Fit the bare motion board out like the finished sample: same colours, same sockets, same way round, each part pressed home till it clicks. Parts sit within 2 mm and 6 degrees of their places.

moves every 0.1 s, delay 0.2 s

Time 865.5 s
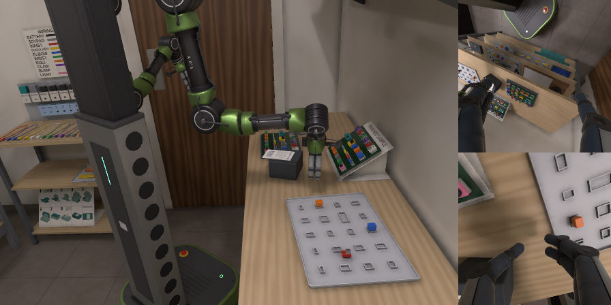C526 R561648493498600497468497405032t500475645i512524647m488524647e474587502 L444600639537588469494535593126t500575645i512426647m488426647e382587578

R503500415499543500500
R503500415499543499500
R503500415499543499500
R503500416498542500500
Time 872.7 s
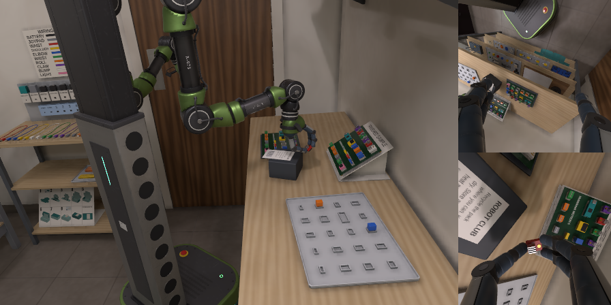C526 R561636531550585518572448547018t500481645i512516646m488516646e464587504 L444600640537588469494535593126t500575645i512426647m488426647e383587578

R499507563478442509500
R499516564477445512500
R500524564478448514500i500494498
R499528564480450513500
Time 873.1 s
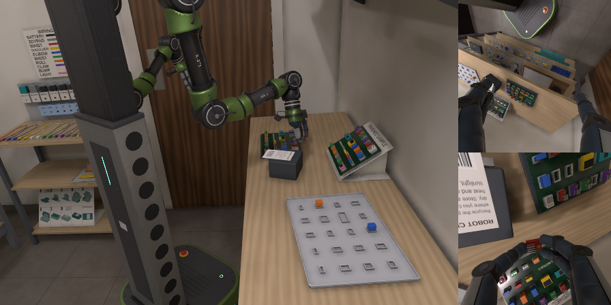C526 R561637553527593524522470593019t500480645i512516646m488516646e474587509 L444600640537588469494535593126t500575645i512426647m488426647e383587578

R498527564484450510500t500508497i500492497m500494498
R497519564488448507500t500509497i500491497
R497510563492446504500m500493498
R497503563496444501500t500509497
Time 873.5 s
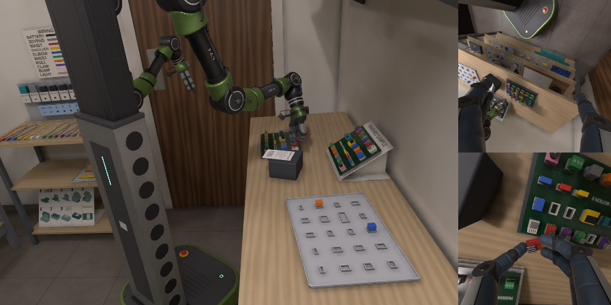C526 R561647575502600509465492593018t500481645i512516646m488516646e489582526 L444600640537588469494535593126t500575645i512426647m488426647e382587578

R497500561499444500500
R498499556501447500500
R498500550502453500500
R499503538502464500500
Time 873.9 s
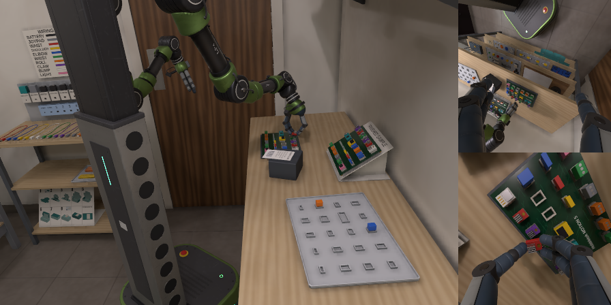C526 R560649597495600501414495551018t500481645i512516646m488516646e494576539 L444600640537588469494535593126t500575645i512426647m488426647e382587578

R499506527502475499500
R499512513502486500500
R499515505
R499512500501498500500t500506498i500493498m500497499
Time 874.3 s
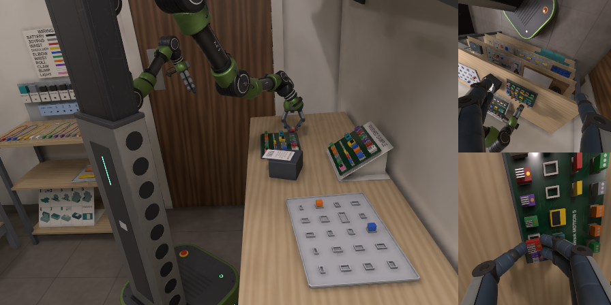C526 R560651610495600500401495512018t500481645i512516646m488516646e495573545 L444600640537588469494535593126t500575645i512426647m488426647e382587578

hold
hold
hold
hold
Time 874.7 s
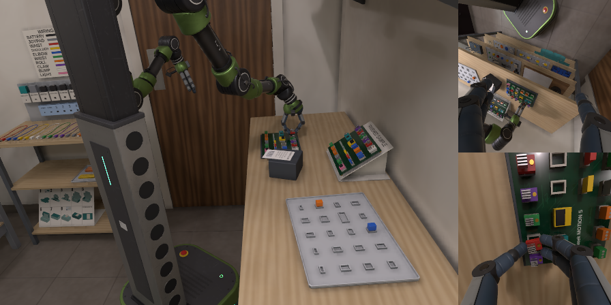C526 R560654611495600500400495508018t500481645i512516647m488516646e496572546 L444600640537588469494535593126t500575645i512426647m488426647e382587578

hold
hold
R500499498
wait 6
R499500500501507500500
R499501500501514499500
R499502500501513499500
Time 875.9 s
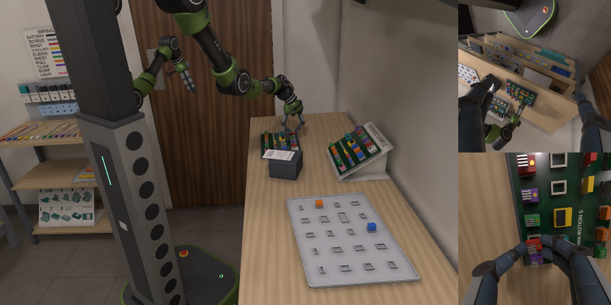C526 R560654611495600500400495508018t500481645i512516647m488516646e496572546 L444600640537588469494535593126t500575645i512426647m488426647e382587578

R499503500
R499505499500502500500
R499506499
R499507499
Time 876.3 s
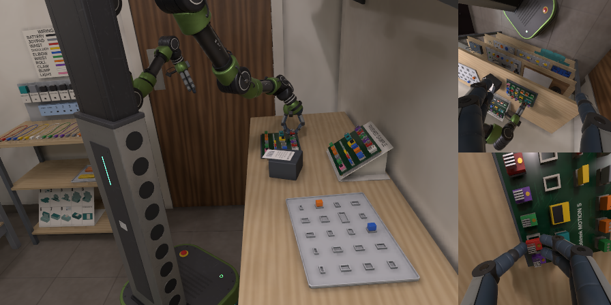C526 R560655611496600502402495521018t500481645i512516647m488516646e497571547 L444600640537588469494535593126t500575645i512426647m488426647e382587578

R499508499
R500508499
R500508499
R499507499t500507498i500491497m500495499
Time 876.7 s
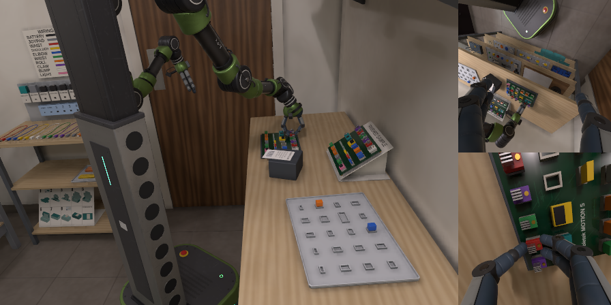C526 R560658611495600502402495521018t500481645i512517647m488516646e498570549 L444600640537588469494535593126t500575645i512426647m488426647e382587578

Rt500507498i500489496m500496499
R499501498t500508498
R499498498
R499497498
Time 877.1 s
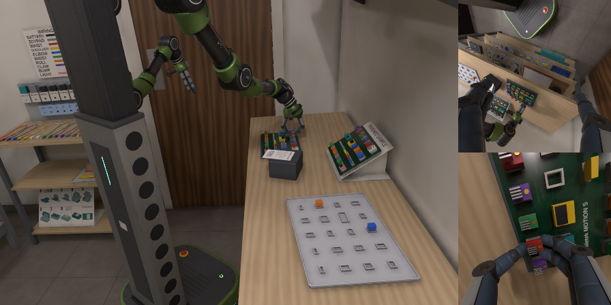C526 R560659611496600502402495521016t500482644i512517646m488513645e498569550 L444600640537588469494535593126t500575645i512426647m488426647e382587578

hold
hold
hold
Rt500507498m500499500
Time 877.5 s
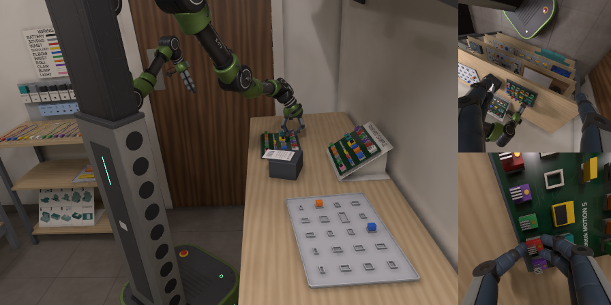C526 R560658611495600502402495521016t500482645i512517646m488513645e498570549 L444600640537588469494536593126t500575645i512426647m488426647e382587578

Rt500505498i500492497m500500499
Rt500502499i500497499m500500499
R499498499t500499500i500501500m500501500
R499497499t500498500i500502500m500502500
R499494499t500497500i500503500m500504500
R499487498t500496500i500504500m500504500
R499479497t500497500i500503500m500504500
R500476493500501500500t500499500m500504501
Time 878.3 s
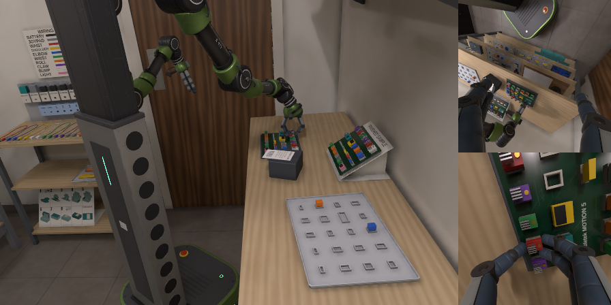C526 R560658611495600502402495521020t500479645i512519647m488514645e498570549 L444600640537588469494535593126t500575645i512426647m488426647e382587578

R502479486500503500500m500504501
R505486472500507500500t500500501m500504501
R508494456500510500500
R511499440500513500500t500499500
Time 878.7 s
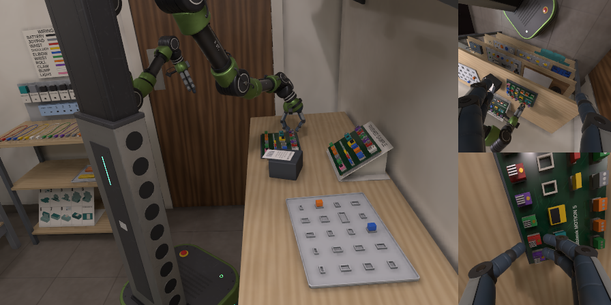C526 R560651609496600502403495522026t500477645i512522647m488519646e495573545 L444600640537588469494535593126t500575645i512426647m488426647e382587578

R513501429500516500500
R514499422500517501500
R514494420500518500500m500501500
R514483420499518500500
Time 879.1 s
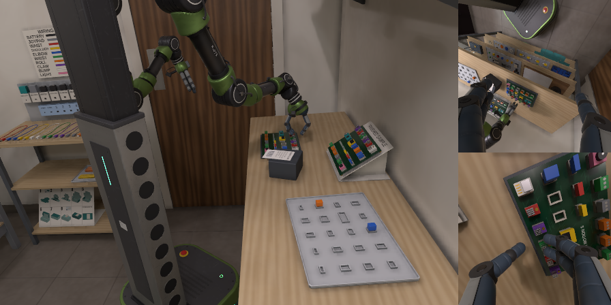C526 R563650591496600503407495536028t500476646i512522647m488521646e491579533 L444600640537588469494536593126t500575645i512426647m488426647e382587578

R514474420499518500500
R514473420499518500500
R514480419499518500500
R514493419499518500500
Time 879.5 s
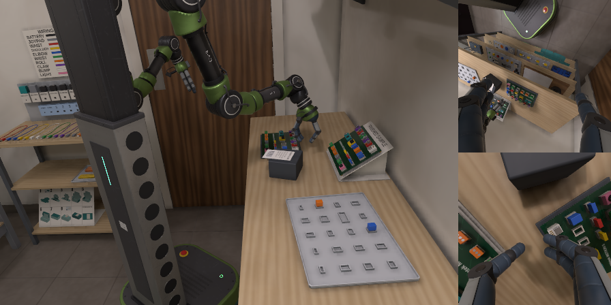C526 R568645564496600504417495555029t500476645i512522647m488522646e486584520 L444600640537588469494535593126t500575645i512426647m488426647e382587578

R514502420499518500500
R514500420499518501500
R514493420499518500500
R515492419499518500500
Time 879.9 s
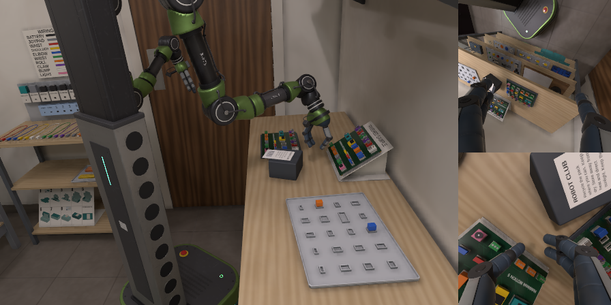C526 R573641535497600505431494572029t500476645i512522647m488522646e483586512 L444600640537588469494535593126t500575645i512426647m488426647e382587578

R514499419499518500500
R515513419499518500500
R515525420499518500500
R515528420499518500500
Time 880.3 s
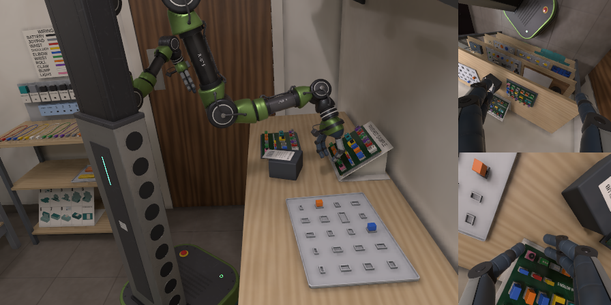C526 R578640507497600506449494585029t500476645i512522647m488522646e484585507 L444600640537588469494535593126t500575645i512426647m488426647e382587578

R514524420499518500500
R514514419499518499500
R514506419499518499500
R514501421499517499500
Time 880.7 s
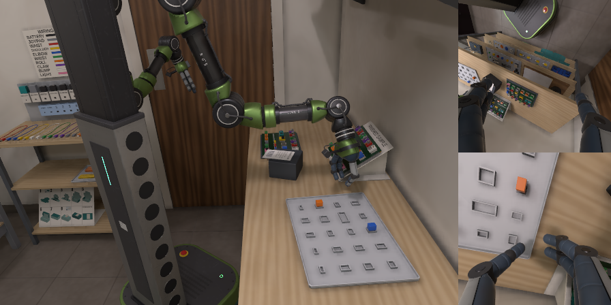C526 R582648480498600506468493595029t500476645i512522647m488522646e492583502 L444600640537588469494535593126t500575645i512426647m488426647e382587578

R514499426499516500500
R512498438499514500500
R509498451499511500500
R505500468499507500500
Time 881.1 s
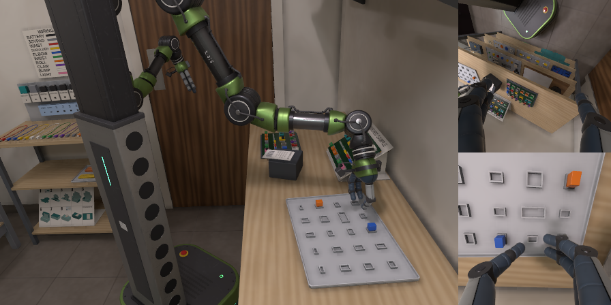C526 R587650452500600507489493599029t500476645i512522647m488522646e504578492 L444600639537588469494535593126t500575645i512426647m488426647e382587578

R502501482499504500500
R500500493
hold
hold
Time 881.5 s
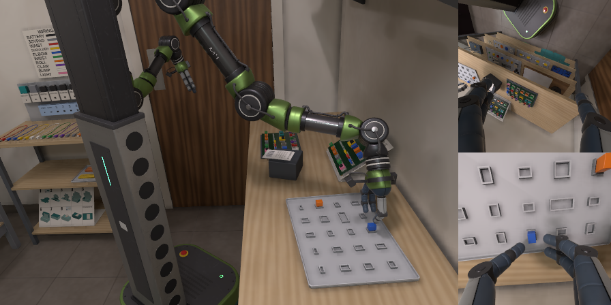C526 R590651438500600506499494600029t500476645i512522647m488522646e512573485 L444600639537588469494535593126t500575645i512426647m488426647e382587578

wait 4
R498499501
hold
hold
hold
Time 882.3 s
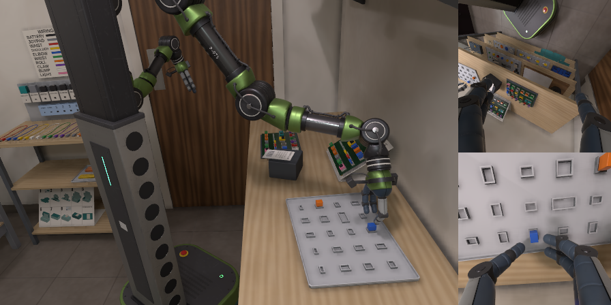C526 R590651438500600506500494600029t500476645i512522647m488522646e512572485 L444600639537588469494535593126t500575645i512426647m488426647e383587578

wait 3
R499508500t500501500i500499500
R498516500t500505499i500496499m500497499
R498520501t500501500i500499500m500499500
R499518500t500505499i500496499m500496500
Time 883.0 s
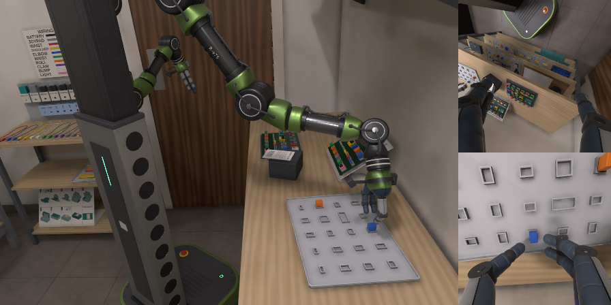C526 R590651438500600506500494600029t500476645i512522647m488522646e512572485 L444600639537588469494535593126t500575645i512426647m488426647e382587578

R499513500t500500501i500499500m500500501
R499509500t500505499i500496499m500497499
Rt500499501i500501501m500500501
hold
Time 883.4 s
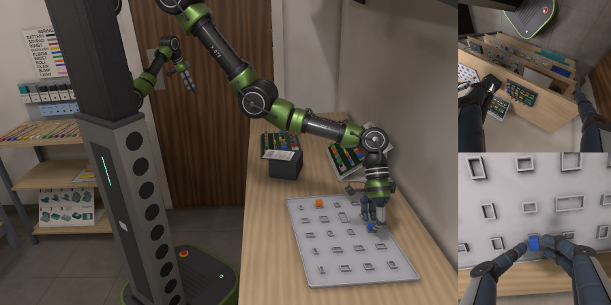C526 R589658438500600506500494600022t500480645i512519646m488520646e515571484 L444600639537588469494535593126t500575645i512426647m488426647e383587578

Ri500502501m500501501
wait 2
Rt500505500i500494500m500494500
hold
Rt500506500m500494500
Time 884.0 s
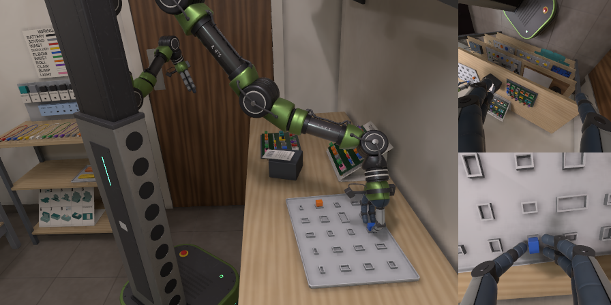C526 R590659438500600506500494600023t500479646i512519647m488520647e515570483 L444600639537588469494535593126t500575645i512426647m488426647e382587578

Rt500503499i500497499m500497499
Rt500507497i500495498m500494498
Rt500510496i500492497m500492497
hold
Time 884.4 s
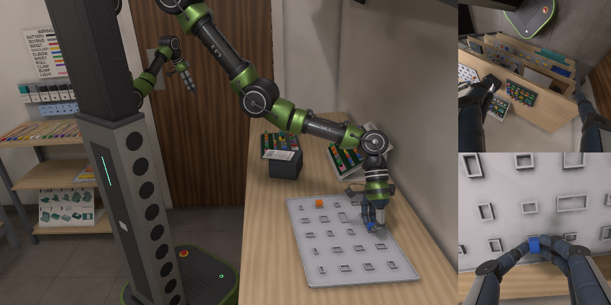C526 R590659438500600506500494600014t500484646i512515647m488515647e515570483 L444600639537588469494535593126t500575645i512426647m488426647e382587578

Rt500510496i500492497m500492497
hold
hold
R499491500
R498478500
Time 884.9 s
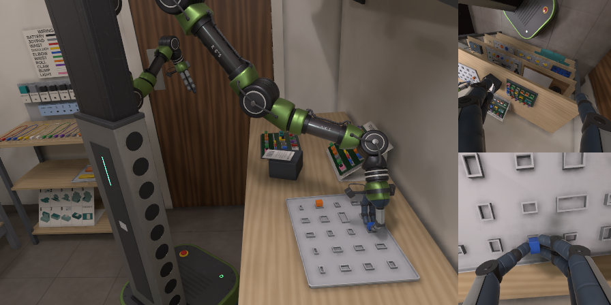C526 R590659438500600506500494600011t500486645i512514646m488514647e515570483 L444600639537588469494535593126t500575645i512426647m488426647e382587578

R497471503500502499500
R495475509500506500500
R492484522500513500500
R488492537501522500500
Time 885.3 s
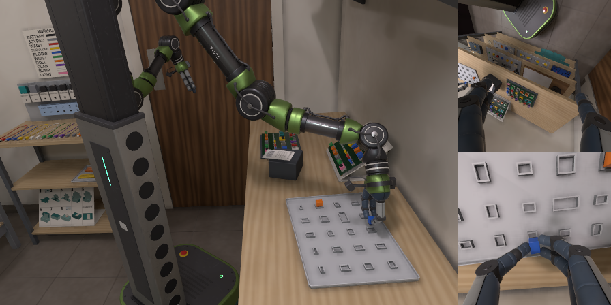C526 R589653439501600505501495600011t500486645i512514646m488514647e513572485 L444600639537588469494535593126t500575645i512426647m488426647e382587578

R483497553501532500500
R479499565501540499500
R476499573501543496500
R474499578503543492500
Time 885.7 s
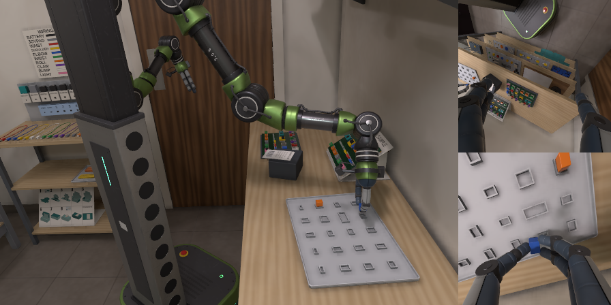C526 R586650452503600506529494596011t500486645i512514646m488514647e509576490 L444600639537588469494535593126t500575645i512426647m488426647e383587578

R473499579505542486500
R472497579508543480500
R471493579512545478500
R471488579518550478500
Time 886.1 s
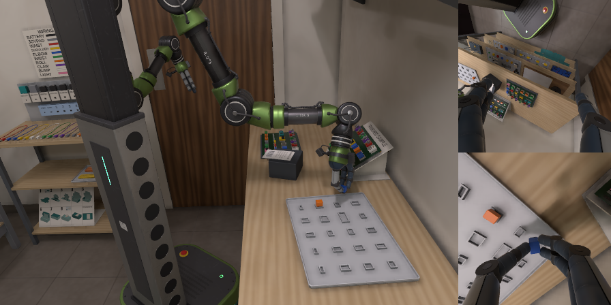C526 R578650479517598504571485569011t500486645i512514646m488514647e498581499 L444600640537588469494535593126t500575645i512426647m488426647e382587578

R472483579522554482500
R473479579526559490500
R475475580527559500500
R476471580526558510500
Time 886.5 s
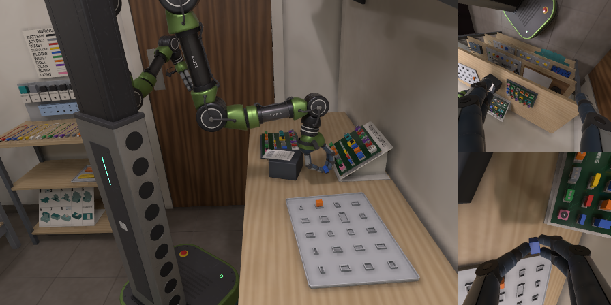C526 R570645507544590502589456512011t500486645i512514646m488514647e477587505 L444600639537588469494535593126t500575645i512426647m488426647e382587578

R477474580522553518500
R478481580516547524500
R478494581510541526500
R478506581505539523500
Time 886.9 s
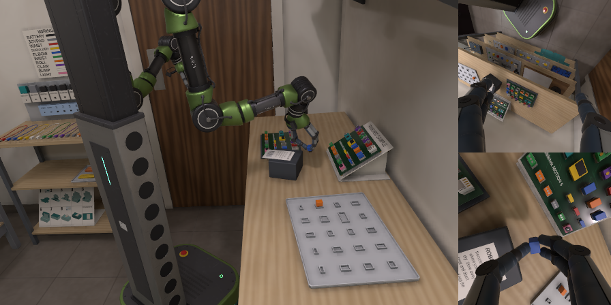C526 R562637535535594498577471443011t500486645i512514646m488514647e472587506 L444600640537588469494535593126t500575645i512426647m488426647e383587578

R477518581502539518500
R476527581501542512500
R476528577501542506500
R478522571502541502500
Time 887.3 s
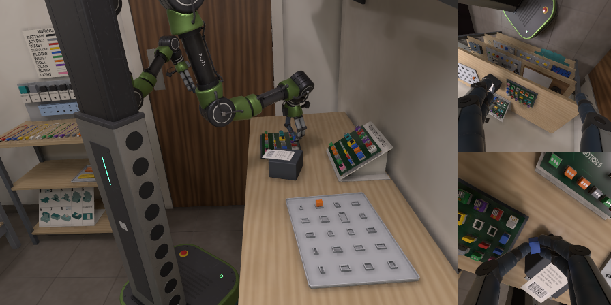C526 R554640562507599493546491412011t500486645i512514646m488514647e480586511 L444600640537588469494535593126t500575645i512426647m488426647e383587578

R482515559502535500500
R487511544502527499500
R492512528502518499500t500508497i500492497m500491496
R496516514
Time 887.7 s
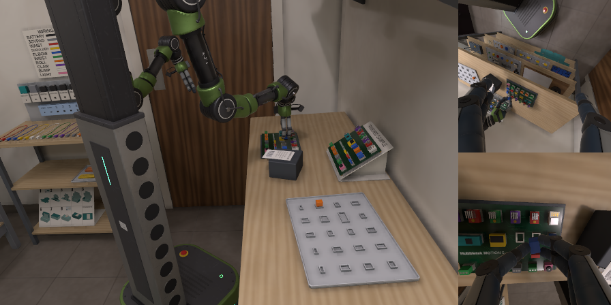C526 R547647586500600491502491400011t500486645i512514646m488514647e481585517 L444600640537588469494535593126t500575645i512426647m488426647e382587578

R498515505
R499510501t500507497i500493497m500493497
Rt500505498i500495498m500494498
hold
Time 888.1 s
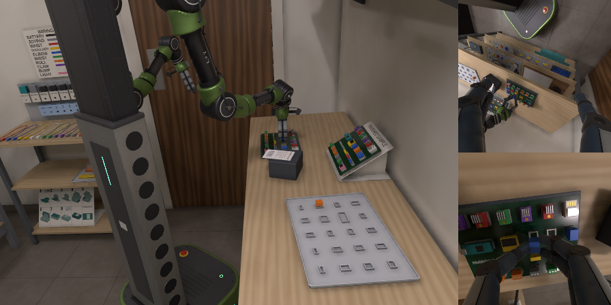C526 R546652591499600492490492401011t500486645i512514646m488514646e482585520 L444600640537588469494535593126t500575645i512426647m488426647e382587578

Rt500506498
hold
hold
hold
hold
R500499499
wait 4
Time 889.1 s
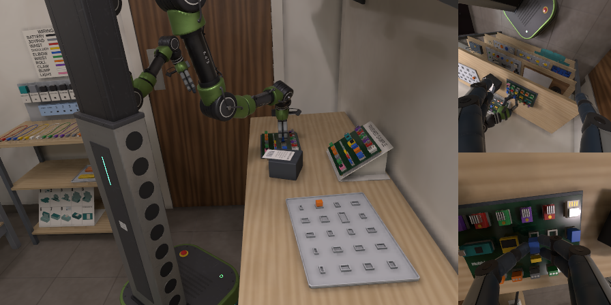C526 R546653591500600493490493401012t500485645i512513646m488514646e482585520 L444600640537588469494535593126t500575645i512426647m488426647e382587578

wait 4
R501502498501502501500
R502504497501503502500
R501506497501503502500
R500507498
R499508498
R499509499
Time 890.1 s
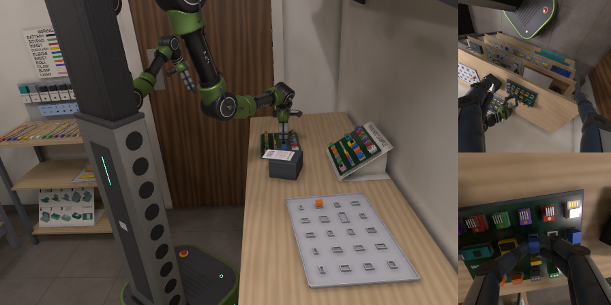C526 R547654591498600494487494401012t500485645i512513646m488514646e482585520 L444600640537588469494535593126t500575645i512426647m488426647e382587578

R499510499t500507498i500494498
R499511499t500508498m500493498
R499510498t500509497i500493498m500492497
hold
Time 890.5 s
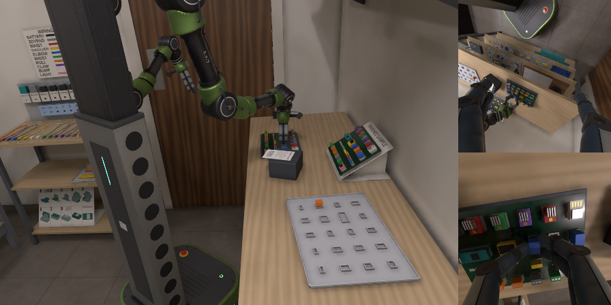C526 R547656591498600494487494401011t500485645i512513646m488514646e483584520 L444600639537588469494535593126t500575645i512426647m488426647e382587578

R499503498i500492497
R499499498
hold
hold
hold
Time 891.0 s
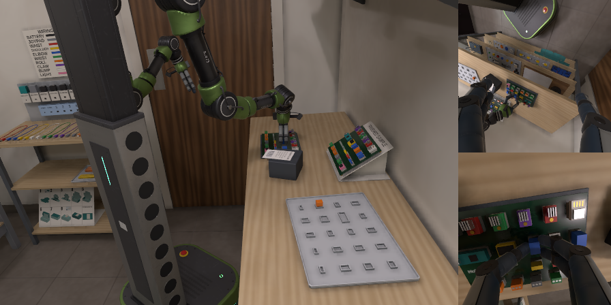C526 R547657591498600494487494401011t500486644i512513646m488514646e483584520 L444600640537588469494535593126t500575645i512426647m488426647e382587578

hold
Rt500504499i500496499m500496499
R500499499t500501500i500500501m500500501
R500498499t500499500i500502500m500502500
R500496499t500498500i500503500m500503500
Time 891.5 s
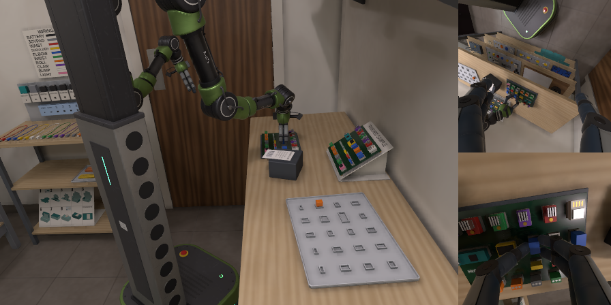C526 R547657591497600494487494401011t500485645i512513646m488514646e482585520 L444600640537588469494535593126t500575645i512426647m488426647e382587578

R499490498
R499484498
R500481493500502500500
R501481486500505500500
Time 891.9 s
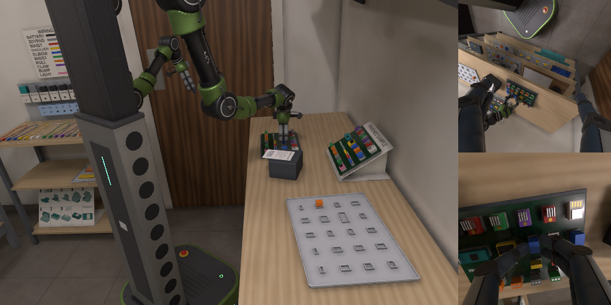C526 R547656591497600494487494401016t500483645i512516646m488517646e482585520 L444600640537588469494535593126t500575645i512426647m488426647e382587578

R503478471500510500500t500499500i500501500
R505473456500515500500t500498500m500501500
R507465440500521499500i500501500
R508462429500525499500i500501500
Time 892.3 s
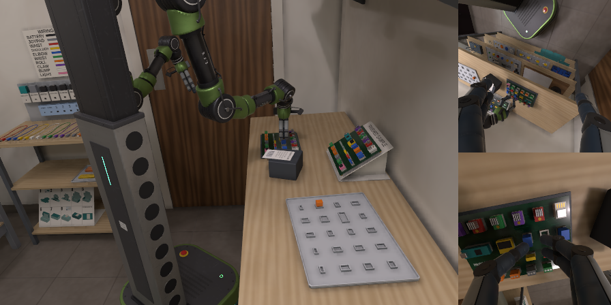C526 R547649586497600494482494402017t500483645i512517646m488517646e480586516 L444600640537588469494536593126t500575645i512426647m488426647e382587578

R508465422500527500500
R509472419499528500500
R509482418499528500500
R509491418499528500500
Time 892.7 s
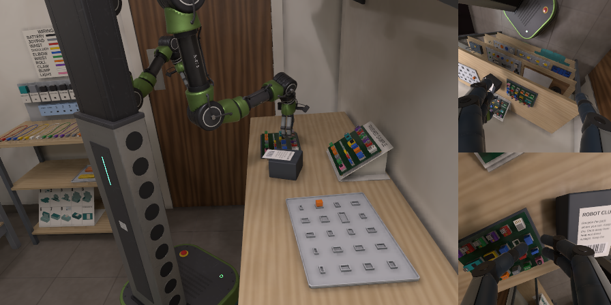C526 R550637564496600496456495410020t500481645i512518646m488518646e469587507 L444600639537588469494536593126t500575645i512426647m488426647e382587578

R509498418499528499500
R509503418499529499500
R509509418498529499500
R510515417498529500500
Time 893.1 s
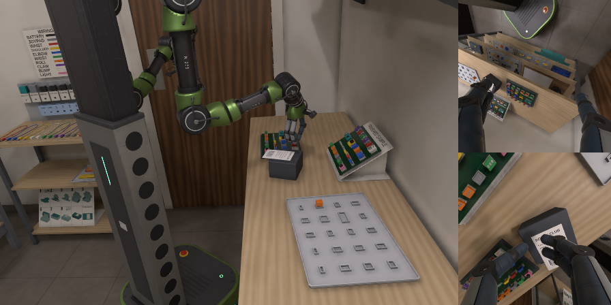C526 R552632536495600498429495430020t500481645i512518646m488518646e460587503 L444600640537588469494536593126t500575645i512426647m488426647e383587578

R510526417498528500500
R510534418499528500500
R509538420499528499500
R508534424499526499500
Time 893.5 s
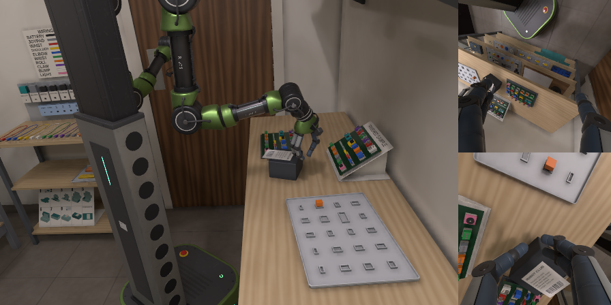C526 R555637507495600499409495459020t500481645i512518646m488518646e457587505 L444600640537588469494535593126t500575645i512426647m488426647e383587578

R507524435498522499500
R505514448498518499500
R504507466498512500500
R502504481
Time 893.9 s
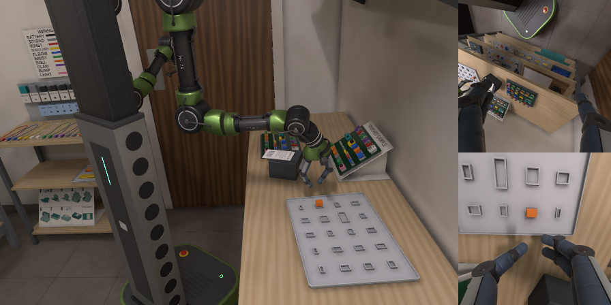C526 R558648481495600501401495489020t500481645i512518646m488518646e462587506 L444600640537588469494535593126t500575645i512426647m488426647e383587578

R501502492499502500500
hold
hold
hold
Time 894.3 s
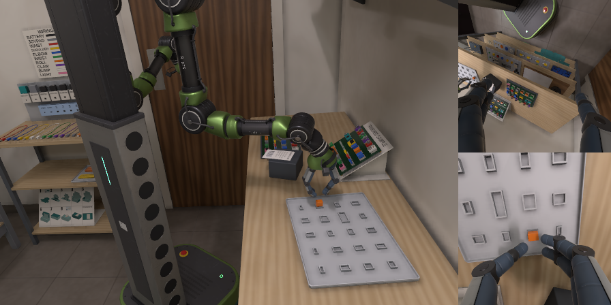C526 R559651472495600500400495499020t500481645i512518646m488518646e465587505 L444600640537588469494535593126t500575645i512426647m488426647e383587578

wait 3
R499508499t500496500i500505500m500504500
R498516499
R498520499i500504500
R499519499
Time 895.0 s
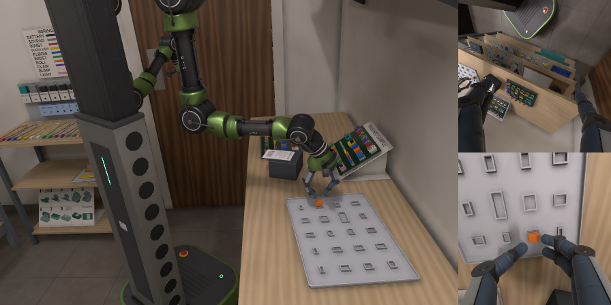C526 R559652472495600500400495500023t500479645i512520646m488520646e465587505 L444600640537588469494535593126t500575645i512426647m488426647e383587578

R499514499m500501500
R499509499
hold
R499501500
